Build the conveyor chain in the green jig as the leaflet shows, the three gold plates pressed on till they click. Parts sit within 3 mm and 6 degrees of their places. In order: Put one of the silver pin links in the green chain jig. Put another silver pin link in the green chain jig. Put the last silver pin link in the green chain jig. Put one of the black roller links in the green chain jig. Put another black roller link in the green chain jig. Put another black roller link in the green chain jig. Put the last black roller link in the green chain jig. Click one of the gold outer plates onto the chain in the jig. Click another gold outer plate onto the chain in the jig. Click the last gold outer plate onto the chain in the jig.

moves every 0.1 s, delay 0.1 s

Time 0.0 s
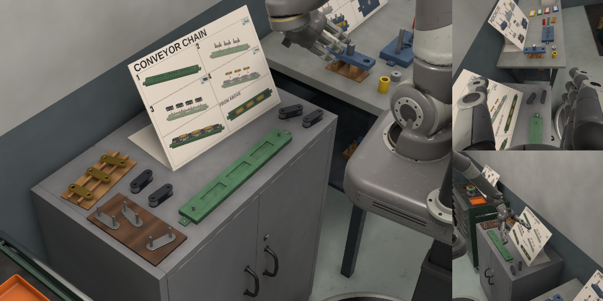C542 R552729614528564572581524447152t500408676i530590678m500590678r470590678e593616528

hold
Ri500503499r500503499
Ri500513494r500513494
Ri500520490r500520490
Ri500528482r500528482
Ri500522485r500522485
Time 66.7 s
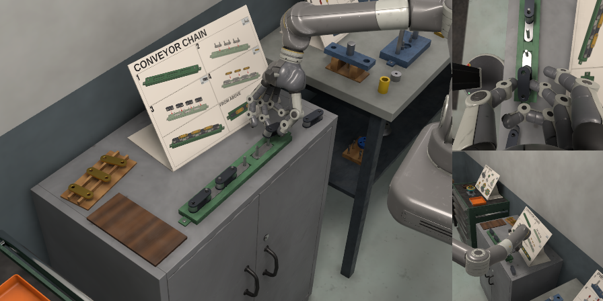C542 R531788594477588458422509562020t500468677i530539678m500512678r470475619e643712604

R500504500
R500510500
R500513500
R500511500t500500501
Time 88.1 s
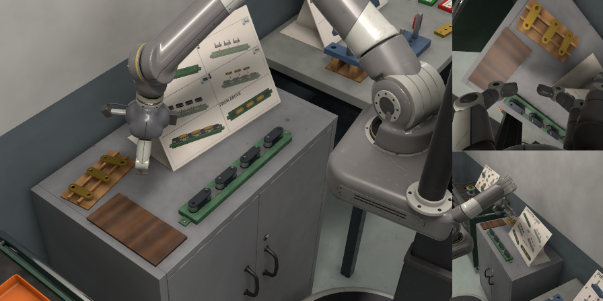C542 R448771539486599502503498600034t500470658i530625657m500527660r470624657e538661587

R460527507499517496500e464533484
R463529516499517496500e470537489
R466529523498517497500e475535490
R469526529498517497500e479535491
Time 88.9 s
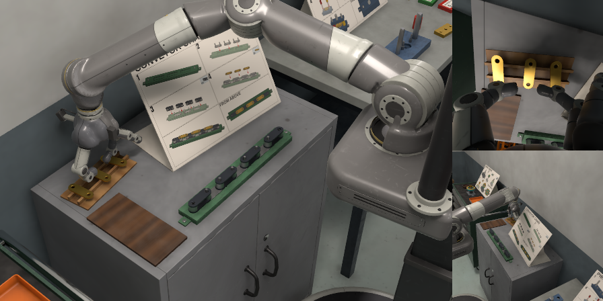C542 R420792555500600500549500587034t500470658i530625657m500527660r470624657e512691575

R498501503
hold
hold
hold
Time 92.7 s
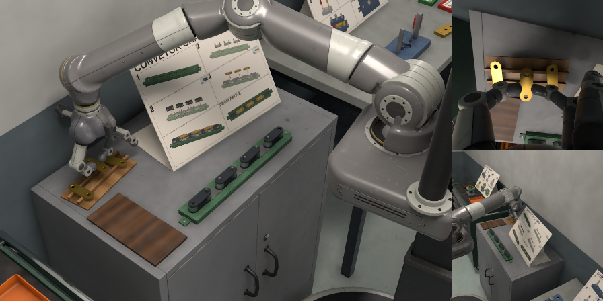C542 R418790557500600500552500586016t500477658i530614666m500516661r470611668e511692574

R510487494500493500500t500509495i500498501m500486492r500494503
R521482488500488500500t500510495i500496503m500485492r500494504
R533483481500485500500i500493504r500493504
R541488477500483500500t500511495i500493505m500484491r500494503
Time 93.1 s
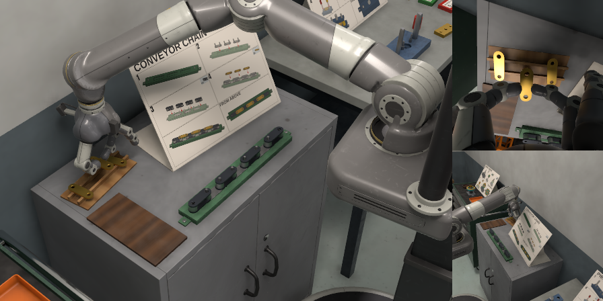C542 R423786554500600500542500591016t500477658i530612667m500516661r470604671e515686577

R544492477500481499500i500495503r500495502
R545494478500481499500i500494503r500495502
R546495479499482499500t500510495i500497501e522484516
R547497481499482499500t500509495i500497502m500485492e521488516
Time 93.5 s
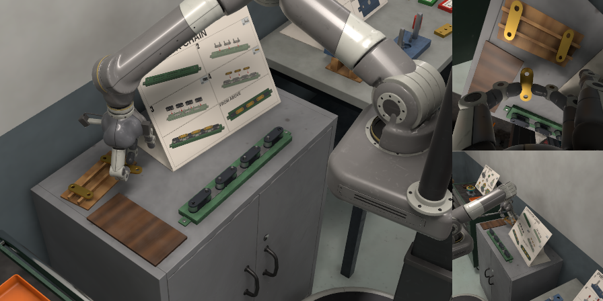C542 R442782544499600501516499599016t500477659i530605672m500516661r470598675e525674583

R548499484500481499500i500495502r500498501e521488514
R549500486500481499500m500486493e521489513
R549500489499482498500i500497501e522491514
R549501494499482498500i500496502e523493515
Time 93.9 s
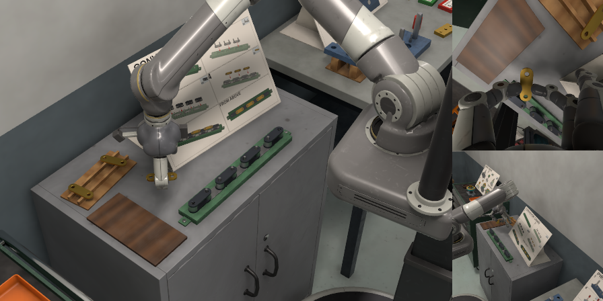C542 R464781536499600501487499599016t500477659i530599675m500516661r470595676e535668590

R550503499500482499500t500508495e526495517
R549504505500482499500m500487493e529498520
R547505513500482499500
R543507523500482499500
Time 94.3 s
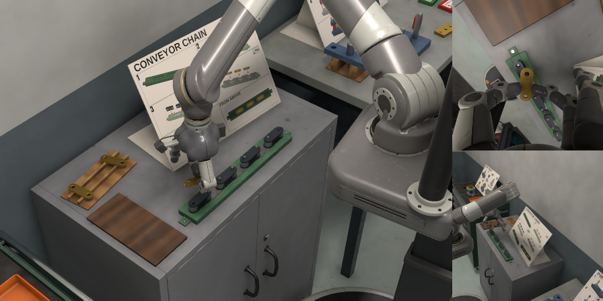C542 R486782536499600501459499591016t500477659i530595676m500516661r470595676e547665598

R537508531499482499500e541511527
R530510537499482499500e544517528
R523511542500482499500e542520524
R515511539501484499500e535519519
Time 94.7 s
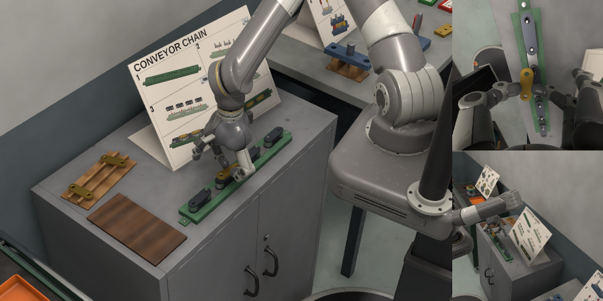C542 R504786551499600500432500574016t500477659i530595677m500516661r470595676e570672612

R508510529501488499500
R503507517500493499500
R500503507
R500501501501500500500
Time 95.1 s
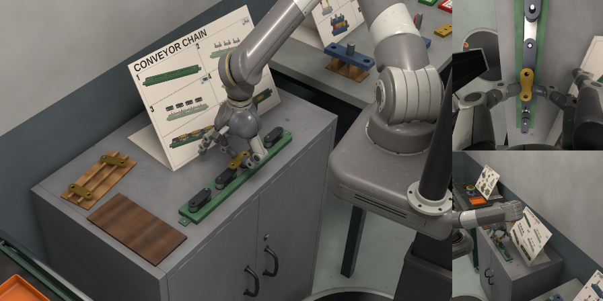C542 R507790562500600499422500562016t500477659i530595677m500516661r470595676e577677616

hold
hold
R499501500500501499500
R499503500
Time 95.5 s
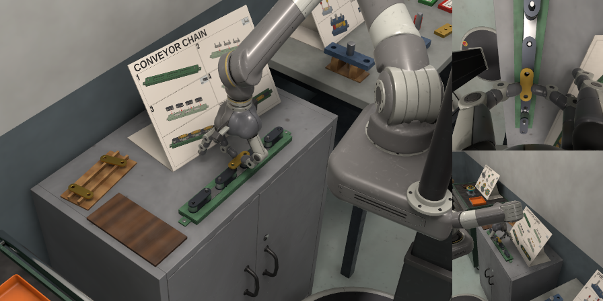C542 R507790562500600500422500562016t500477659i530595677m500516661r470595676e577676616

R499506499500501500500
R500508499
hold
hold
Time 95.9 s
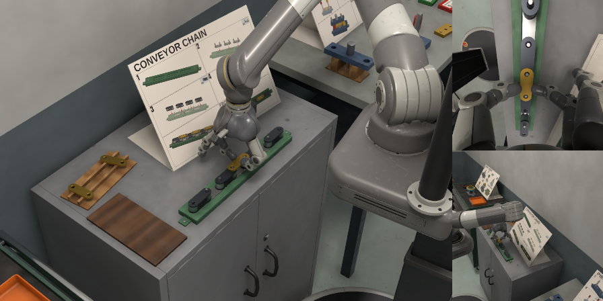C542 R507793562501600500422500563016t500477659i530595677m500516661r470595676e575678616

R500500500
hold
R500501500
R500504500
R500508500
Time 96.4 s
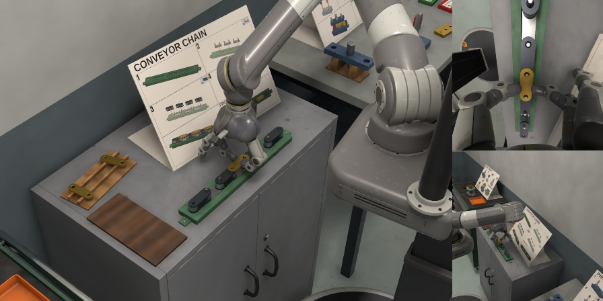C542 R507793562500600500422500563016t500477659i530595677m500516661r470595676e575678616

R500511500t500510495m500485492
R500513500t500512495m500481491
R500513500t500513495m500480491
R500512500m500479491
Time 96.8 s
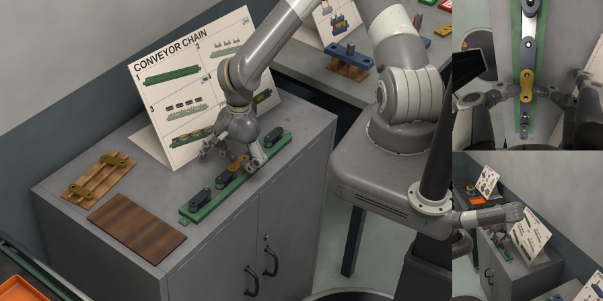C542 R507794562500600500422500563017t500477656i530595677m500517658r470595676e575679616

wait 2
R500507500e499507502
R500503500e500504501
R500500499
R500498499
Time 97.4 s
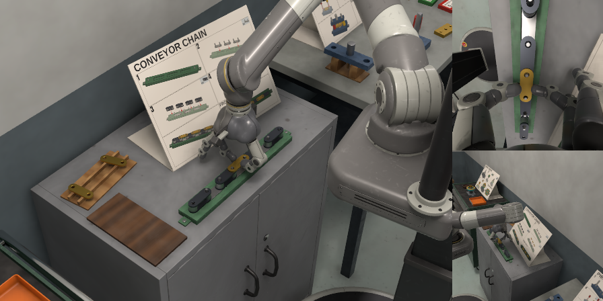C542 R507794562501600500422500563017t500477658i530595677m500516660r470595676e575679616

R500497499
R500496499
Rt500512493m500482489
R500498500t500510494m500485491
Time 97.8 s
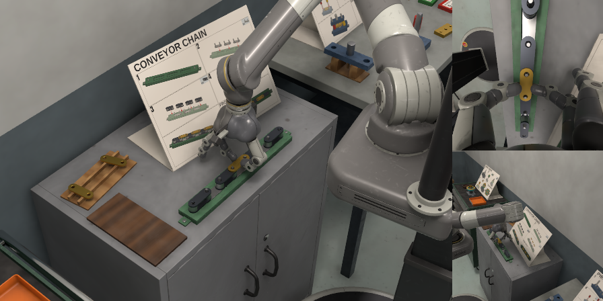C542 R507793562501600500422500563016t500477659i530595677m500516661r470595676e575678616

Rt500509494m500487492
Rt500508495m500488493
R500499500t500507496m500490494
R500501500
R500502500t500506496m500491495
hold
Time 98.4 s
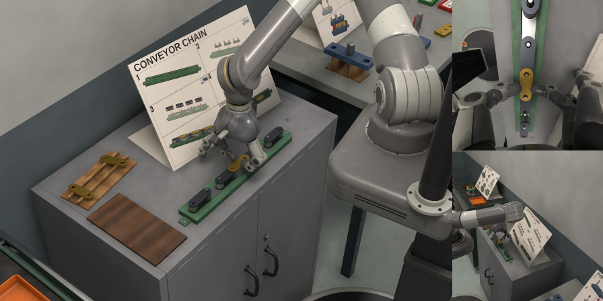C542 R507793562501600500422500563016t500477659i530595677m500516661r470595676e575678616

Rm500490494
hold
Rt500508496m500489494
Rt500506497m500492496
Rt500502499m500497499
Rt500499500m500501500
Rt500497500m500502500
Rt500496500m500504500
Rt500495500m500505500
Rt500492499i500515492m500511499r500514493
Rt500496499i500522487r500520489
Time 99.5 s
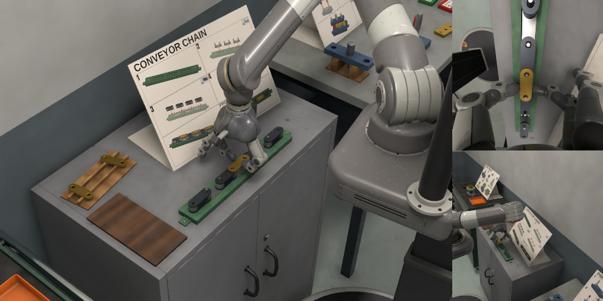C542 R507793562501600500422500563022t500474659i530595677m500519661r470595676e575678616

Ri500522486r500522486
Ri500515489r500516489
Rt500501500i500510492r500511491
Ri500507494r500507494
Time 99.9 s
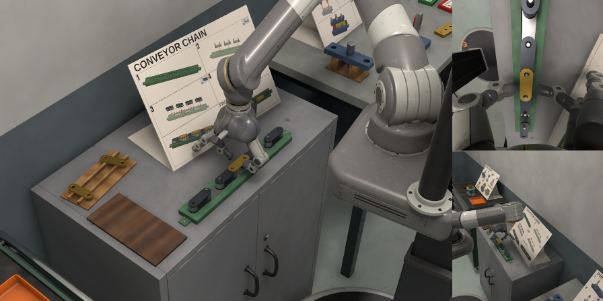C542 R507793562501600500422500563035t500469658i530617663m500528660r470617663e575678616

R500498500
R500488500m500499500r500503498
R497477498500501500500e504485495
R483475490500506500500i500501499e488483490
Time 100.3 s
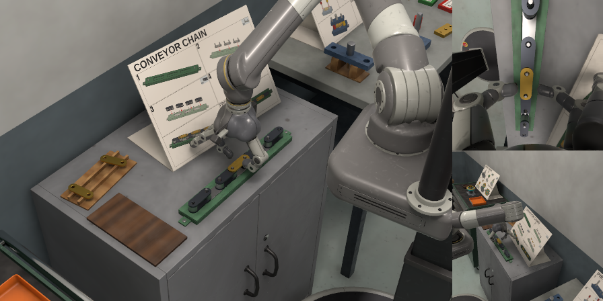C542 R507791562501600500422500563035t500470658i530624658m500528660r470624657e576676615

R468479480500512500500e467484484
R458487474500515500500e455488480
R455492472500515500500e452493479
R456494473500515500500e453497477
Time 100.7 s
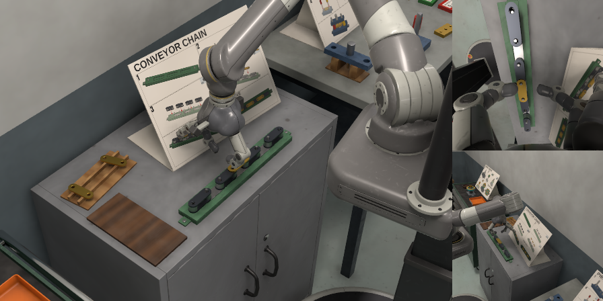C542 R495782554500600500434500575034t500470658i530624657m500527660r470625657e564669609

R456495473500515500500e456498475
R456495472500515501500e459500474
R455494472500515501500
R456495473500514501500
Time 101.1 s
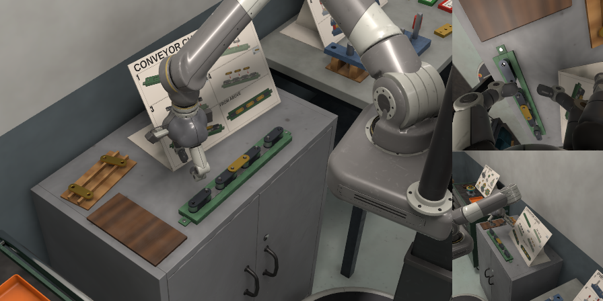C542 R475780542501600500453500588034t500470658i530625657m500527660r470625657e544668598

R455495473500514501500
R455495475500515501500
R454495479500516502500e470509472
R454496494500517502500
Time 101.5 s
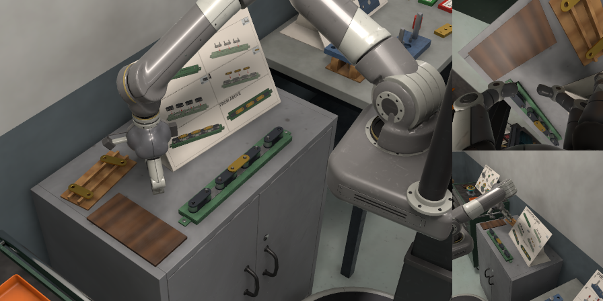C542 R454778530502600500475500597034t500470658i530625657m500527660r470625657e527670583

R454498511500517501500
R457499526500517501500
R461500534500516501500
R463500538500515501500
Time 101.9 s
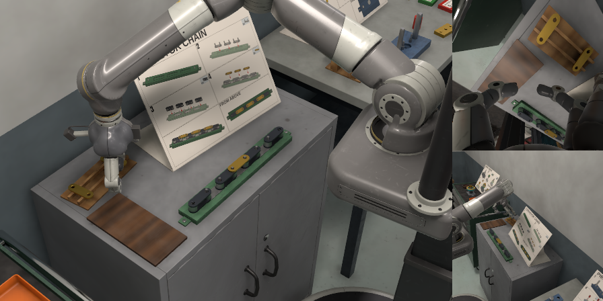C542 R432776535501600500505500600034t500470658i530625657m500527660r470625657e516678574

R465500539501515501500
R471500542501515501500
R482501544501514502500e497519507
R503503545501508502500e510512525
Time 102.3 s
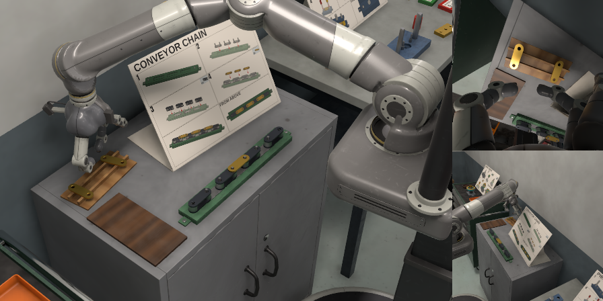C542 R419776550501600500525500597034t500470658i530625657m500527660r470625657e512685571

R521507543500503501500
R525520532
R520534520
R510535509
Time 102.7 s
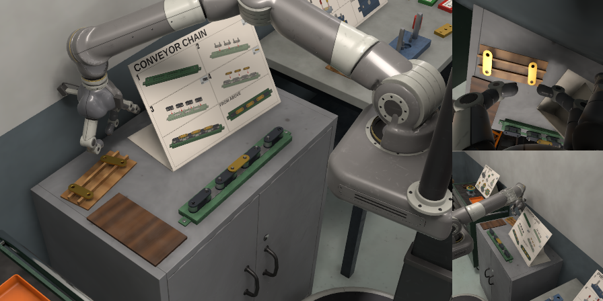C542 R424781568500600500533500594034t500470658i530625657m500527660r470625657e518687583

R503526503
R500513500
hold
hold
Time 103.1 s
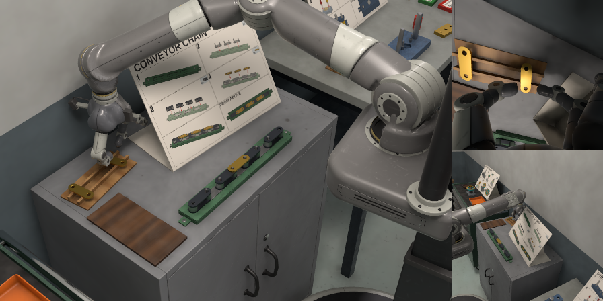C542 R427793570500600500533500594034t500470658i530625657m500527660r470625657e519692586

hold
R500507500
R499513499
R499514499
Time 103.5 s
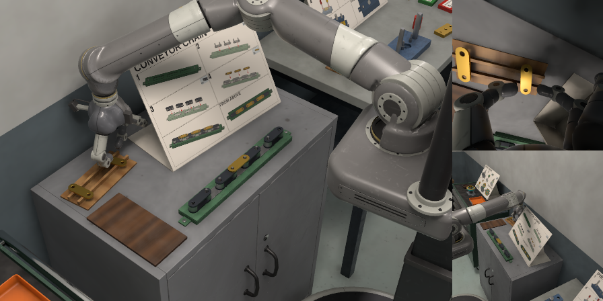C542 R427795570500600500533500594034t500470658i530625657m500527660r470625657e519693586

R499511500
R500508500
R500506500
hold
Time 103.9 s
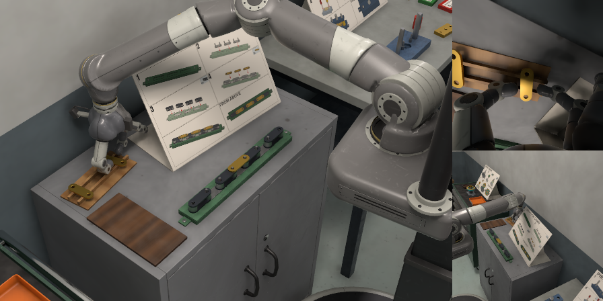C542 R426800570500600500533500594034t500470658i530625657m500527660r470625657e518697585

hold
Rt500503500m500496500
Rt500511500m500488500
hold
Rt500510500m500495500
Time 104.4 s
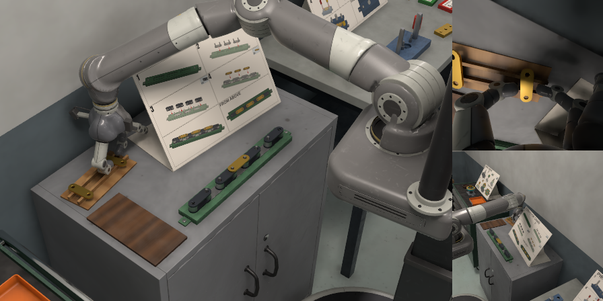C542 R426800570500600500533500594028t500473658i530625657m500524660r470625657e518697585

Rt500496500
Rt500498499i500497503m500495497r500499501
Ri500496504m500494497r500497503
Rt500501499i500495505m500493498r500496503
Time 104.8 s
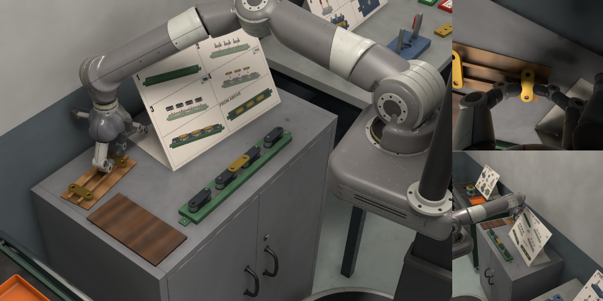C542 R426800570500600500533500594019t500477658i530624657m500519660r470625657e518697585

R500500499t500502499i500494505m500495499r500496503
Rt500503499i500497502
Ri500499500r500496503
Ri500498501r500496503
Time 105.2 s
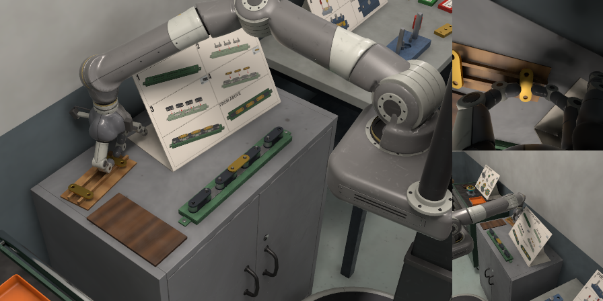C542 R426800570500600500533500594017t500476657i530618663m500516659r470620661e518696585

R500498499t500503499r500496503
R500494500
R500489500
R500485500t500505498i500498502m500494497r500498501
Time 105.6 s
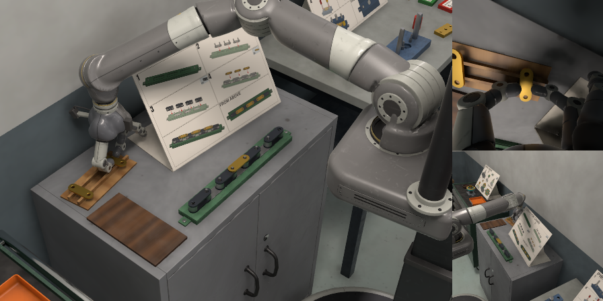C542 R426799570500600500533500594017t500476658i530616663m500516660r470616664e518696585

R500482500i500497502m500493497r500497502
R500482501t500506498i500496503m500492497r500497503
R500489501i500496503m500491496r500497503
R501497500t500507497i500497502m500490495r500496503
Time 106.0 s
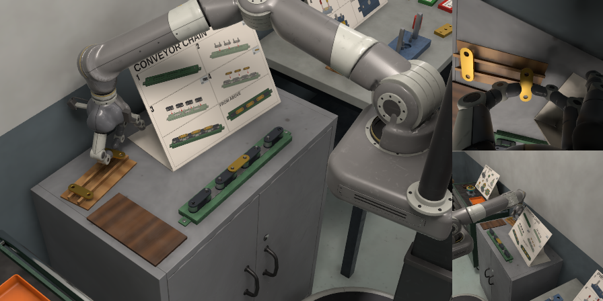C542 R426791570500600500533500594016t500477658i530614666m500516660r470614665e519691585

Ri500496502m500489495r500498501
Rt500508496i500496502m500488494r500499501
R500499499i500496502m500487494r500497502
R499499492500498500500t500509496i500496503m500487493
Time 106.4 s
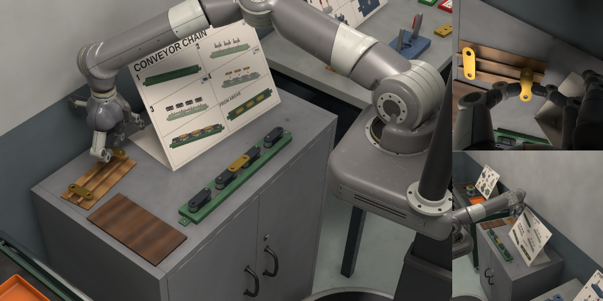C542 R426790570500600500533500594016t500477658i530609668m500516661r470611668e519691585

R500498483500495500500t500509495i500496503m500486492r500498501
R509496476500490500500t500510495i500495503m500485492r500497501
R519494473500486500500i500494503r500496502e509489507
R526494473500484500500t500511494i500494503m500484491r500494504e512488510
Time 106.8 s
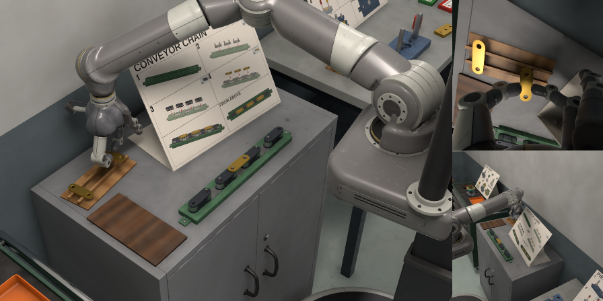C542 R428790563500600500525500597016t500477658i530605671m500516661r470608670e519689584

R528495473500483500500i500494503r500492504e512488509
R528494471500483500500t500510495i500495503m500485492
R528494471500483499500i500496502r500496502
R528494473499483499500r500496502
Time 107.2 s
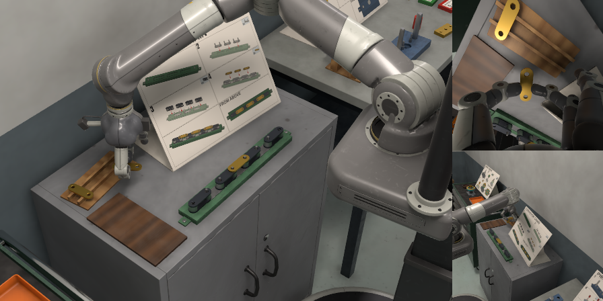C542 R440787550499600501499499600016t500477658i530598675m500516661r470599674e524683588

R529495474499483499500i500498501
R530495478500483499500
R532496483500484499500t500509495m500486492e511495509
R533498491499484499500
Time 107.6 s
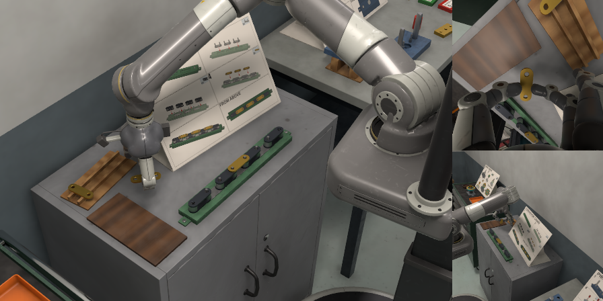C542 R453785539499600501472499596016t500477658i530595676m500516661r470596676e529678590

R536499499499483499500
R538499504500483499500
R539499507500484499500
R539500509500483499500e528502521
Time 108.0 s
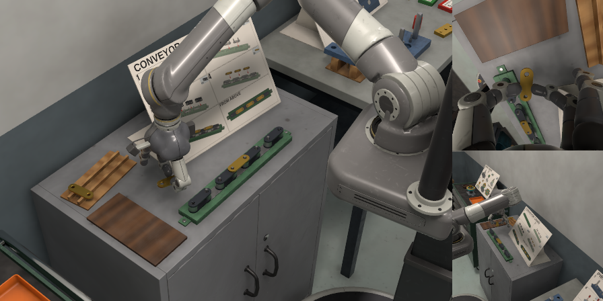C542 R469784537499600500448499585016t500477658i530595676m500516661r470595676e537676597

R538501509499483499500
R535504508499484499500
R530508507500485499500
R520513504500490499500
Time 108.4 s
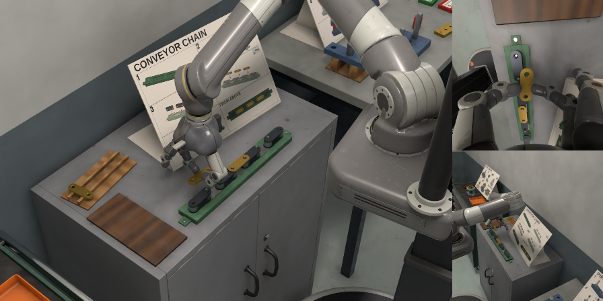C542 R486785541499600500428500569016t500477658i530595676m500516661r470595676e550677606

R509516502
R503511501
hold
hold
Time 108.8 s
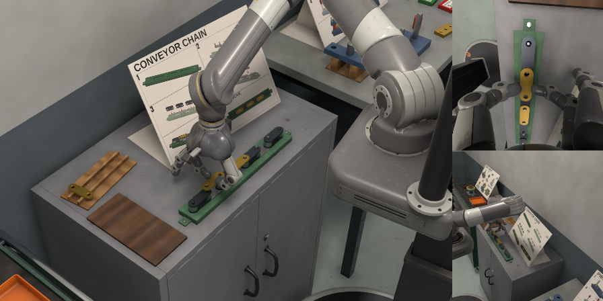C542 R491790543500600500422500562016t500477658i530595676m500516661r470595676e553680609

hold
R499502500501500500500
R500504500
R500506500e497506501
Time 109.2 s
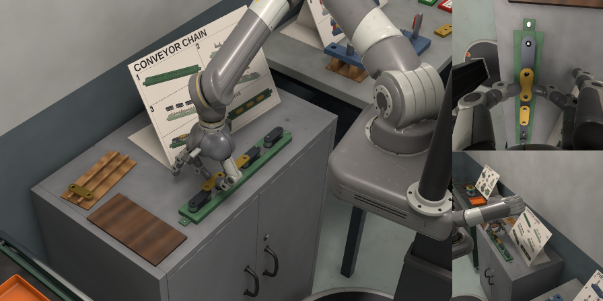C542 R491791543500600500422500562016t500477658i530595676m500516661r470595676e552680609

R500507500e497507501
R500505500e498506501
Re500503501
hold
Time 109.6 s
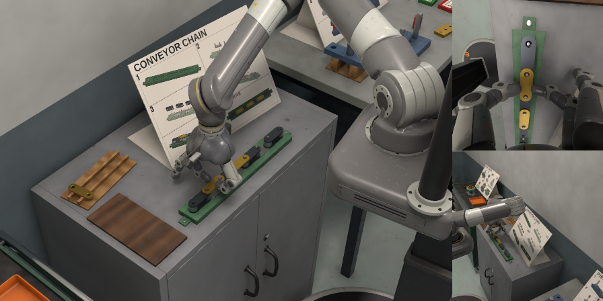C542 R491793542500600500422500562016t500477659i530595676m500516661r470595676e551683609

hold
R500504501
R500508501
R500511500t500510495m500485492r500499500
R500513500t500512494m500481490
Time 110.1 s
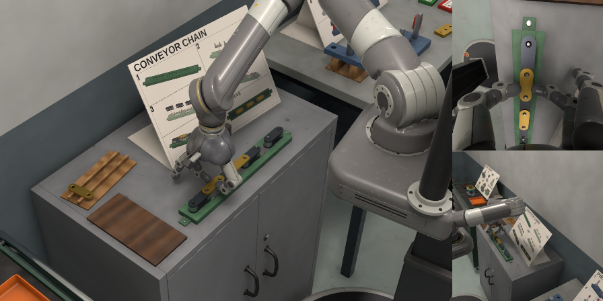C542 R491794542500600500422500562017t500477658i530595676m500517660r470595676e551683609

R500513500t500513495m500480490
R500513500m500479491
hold
R500512501
